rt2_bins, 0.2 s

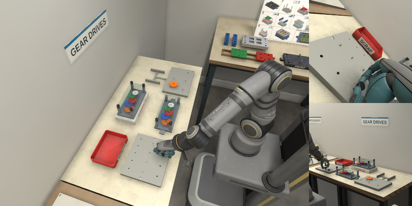R 405 221 25, 4 0 -100, 100 1 4, 2, tips 16 29 90, 15 51 92, 5 38 52. Base. Camera 317 586 791, 21 -62 -75, -95 -31 -1

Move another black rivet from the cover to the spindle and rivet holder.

0 128 128 125 128 128 128 255 128 128 128 128 128 128 128 128 128 128 128 128
